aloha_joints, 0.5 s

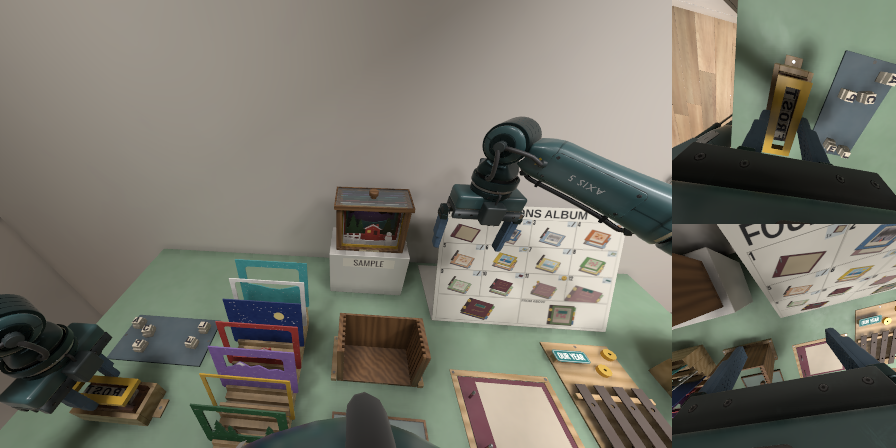R joints 83 40 -73 88 -96 102 -134, 517 -219 251, 0 0 -100, 0 -100 0, 110. L joints 89 107 -116 126 -107 68 114, 240 442 93, 1 0 -100, 100 3 1, 39. Torso joints 491. Base. Camera 115 9 591, 79 8 -61, 10 -99 0
[1.545, 1.866, -2.024, 2.206, -1.867, 1.182, 1.997, 0.36, 1.445, 0.707, -1.278, 1.528, -1.678, 1.776, -2.346, 1.00, 0.491, 0.000, 0.000, 0.000]

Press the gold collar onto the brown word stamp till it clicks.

[1.523, 1.838, -2.059, 2.196, -1.916, 1.131, 2.035, 0.28, 1.445, 0.707, -1.278, 1.528, -1.678, 1.776, -2.346, 1.00, 0.491, 0.000, 0.000, 0.000]
